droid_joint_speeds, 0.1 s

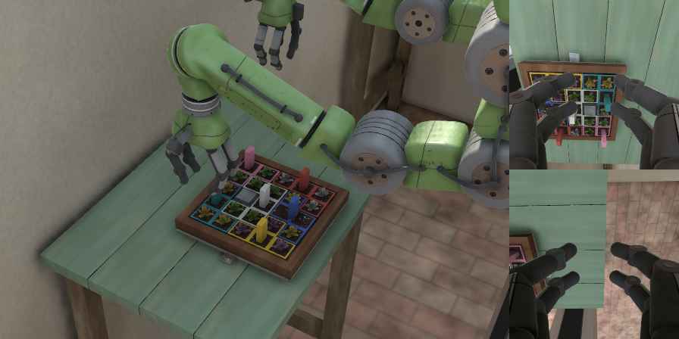R joints 10 -11 81 39 126 140 -142, 513 -274 180, 0 0 -100, -20 -98 0, 36, tips 19 -26 147, 18 26 146, -18 26 147, -18 -26 146. L joints -6 -7 69 52 118 151 -68, 517 150 181, -1 -1 -100, 98 -20 -1, 40, tips 18 28 147, 18 -28 147, -18 -28 146, -18 28 146. Torso joints 822. Base. Camera 162 1021 1005, 22 -73 -65, -95 -31 3

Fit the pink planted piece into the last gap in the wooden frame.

[0.01, 0.00, 0.00, 0.00, 0.00, 0.00, 0.00, 0.72, 0.000, 0.000, 0.000, 0.000, 0.000, 0.000, 0.000, 0.000, 0.000, 0.000, 0.000, 0.000, 0.22, 0.00, 0.04, -0.05, 0.02, -0.03, -0.20, 0.68, 0.000, 0.000, 0.000, 0.000, 0.000, 0.000, 0.000, 0.000, 0.000, 0.000, 0.000, 0.000, 0.000, 0.000, 0.000, 0.00]
